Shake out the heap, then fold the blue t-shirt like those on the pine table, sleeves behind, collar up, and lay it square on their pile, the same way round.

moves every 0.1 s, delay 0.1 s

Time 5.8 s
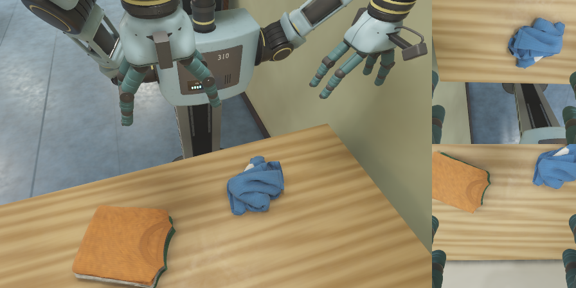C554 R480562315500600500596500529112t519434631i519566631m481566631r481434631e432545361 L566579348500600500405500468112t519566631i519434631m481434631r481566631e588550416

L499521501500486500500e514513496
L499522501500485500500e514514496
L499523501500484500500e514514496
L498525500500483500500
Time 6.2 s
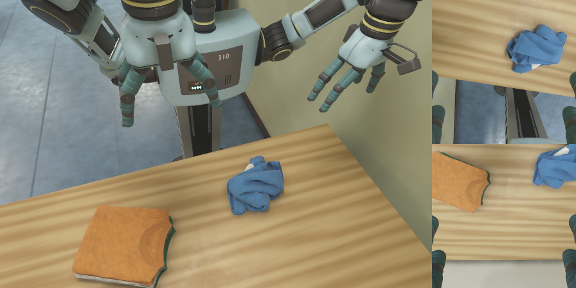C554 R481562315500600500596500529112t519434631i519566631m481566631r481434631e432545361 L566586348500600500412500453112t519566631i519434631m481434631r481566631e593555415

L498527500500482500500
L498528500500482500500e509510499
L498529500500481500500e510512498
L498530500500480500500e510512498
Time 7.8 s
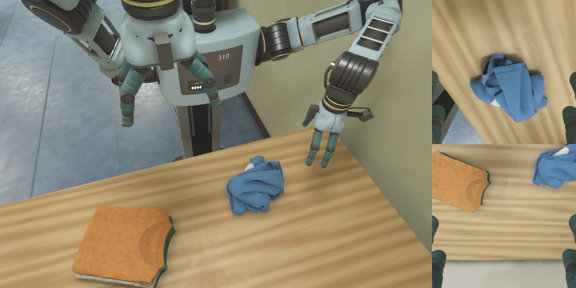C554 R481562315500600500596500529112t519434631i519566631m481566631r481434631e432545361 L565629346500600500488500401112t519566631i519434631m481434631r481566631e604570412

L499528500499481500500
L499527500500482500500e504512493
L499525500500483500500e505514493
L498524500500484500500
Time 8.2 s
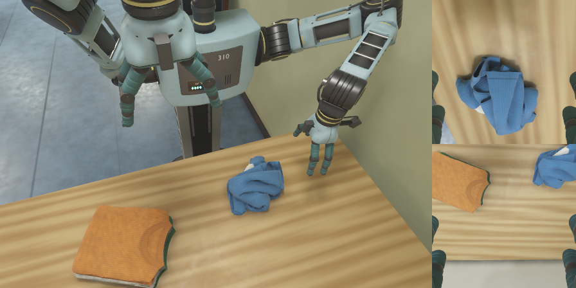C554 R481562315500600500596500529112t519434631i519566631m481566631r481434631e432545361 L565639346500600500510500401112t519566631i519434631m481434631r481566631e606574410

L498522500499485500500
L498521500499486500500
L499518500500488500500
L499516501500490500500e502508495
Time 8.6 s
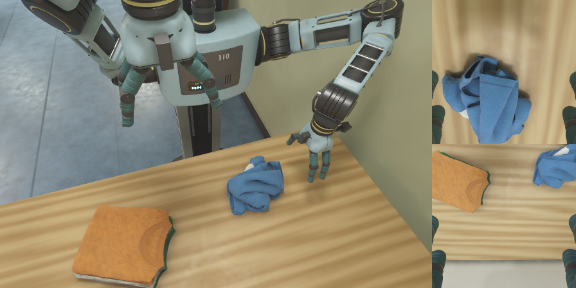C554 R481562315500600500596500529112t519434631i519566631m481566631r481434631e432545361 L564647345500600500528500404112t519566631i519434631m481434631r481566631e607577408

L499510501500493500500e502508496
Le501505498
hold
hold
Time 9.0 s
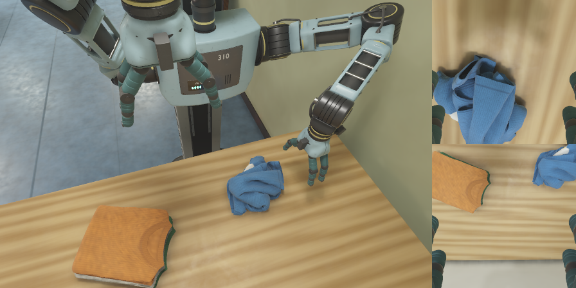C554 R481562315500600500596500529112t519434631i519566631m481566631r481434631e432545361 L564651345500600500538500407112t519566631i519434631m481434631r481566631e607579406

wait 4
L499499501
hold
hold
L497502500499501501500t500497501i500504502m500504502r500496502
L496504500499503502500t500492503i500512504m500512504r500488504
L494507499499505504500t500496501i500504501m500504501r500496501
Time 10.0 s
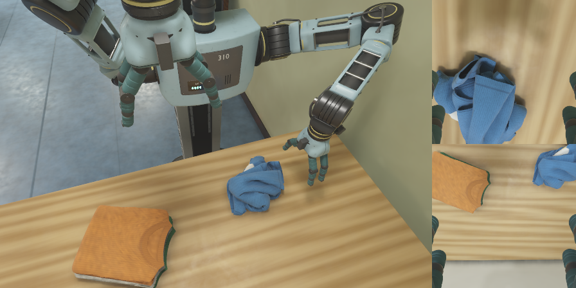C554 R481562315500600500596500529112t519434631i519566631m481566631r481434631e432545361 L564651345500600500537500407112t519566631i519434631m481434631r481566631e607579407

L493509499499506505500t500490503i500516504m500516504r500484504
L492510498499506506500t500501498i500498497m500498497r500502497
L492511498499507506500t500495498i500504497m500504497r500496497
L491512497499507506500t500499500i500501500m500501500r500499500
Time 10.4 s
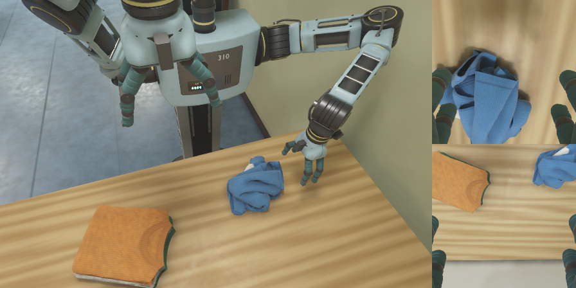C554 R481562315500600500596500529112t519434631i519566631m481566631r481434631e432545361 L562654345494600499531501405095t519557634i519446635m481446635r481554635e608581406

L491513497498508506500t500487502i500520502m500520502r500480502
L491513497498508507500t500498499i500502499m500502499r500498499
L491513497498508507500t500494498i500504498m500504498r500496498
L490513497498508507500t500496498i500500497m500500497r500500497
